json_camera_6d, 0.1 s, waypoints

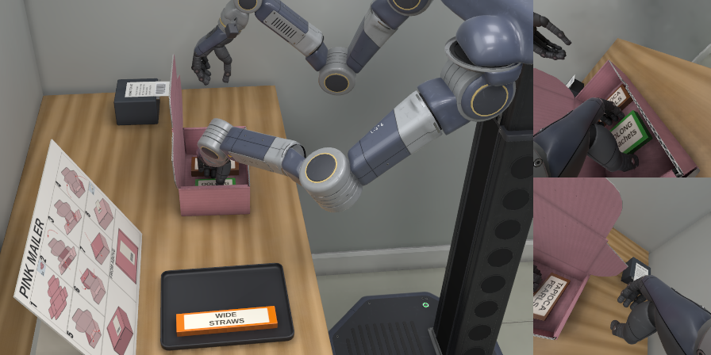R -126 -245 1811, 14 78 61, -98 2 20, 33, tips 15 23 124, 21 71 125, 4 70 125, -12 71 121, -27 74 109. L -114 19 1719, -13 79 60, 3 61 -80, 71, tips 15 -4 125, 21 -89 126, 4 -92 125, -13 -89 121, -27 -89 109. Base. Camera 1080, 1 -79 -61
{"right": {"position": [-0.126, -0.245, 1.811], "rotation": [-0.138, 0.625, -0.768, -0.980, 0.024, 0.196], "gripper": 0.033, "thumb": [0.015, 0.023, 0.124], "index": [0.021, 0.071, 0.125], "middle": [0.004, 0.070, 0.125], "ring": [-0.012, 0.071, 0.121], "little": [-0.027, 0.074, 0.109]}, "left": {"position": [-0.114, 0.019, 1.719], "rotation": [0.991, 0.087, 0.100, 0.027, 0.605, -0.796], "gripper": 0.071, "thumb": [0.015, -0.004, 0.125], "index": [0.021, -0.089, 0.126], "middle": [0.004, -0.092, 0.125], "ring": [-0.013, -0.089, 0.121], "little": [-0.027, -0.089, 0.109]}, "base": [0.000, 0.000, 0.000]}

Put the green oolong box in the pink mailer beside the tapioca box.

{"right": {"position": [-0.126, -0.245, 1.811], "rotation": [-0.137, 0.628, -0.766, -0.980, 0.027, 0.197], "gripper": 0.033, "thumb": [0.015, 0.023, 0.124], "index": [0.021, 0.071, 0.125], "middle": [0.004, 0.070, 0.125], "ring": [-0.012, 0.071, 0.121], "little": [-0.027, 0.074, 0.109]}, "left": {"position": [-0.113, -0.029, 1.682], "rotation": [0.991, 0.087, 0.099, 0.027, 0.604, -0.796], "gripper": 0.071, "thumb": [0.015, -0.004, 0.125], "index": [0.021, -0.089, 0.126], "middle": [0.004, -0.090, 0.125], "ring": [-0.013, -0.089, 0.121], "little": [-0.027, -0.091, 0.108]}, "base": [0.000, 0.000, 0.000]}
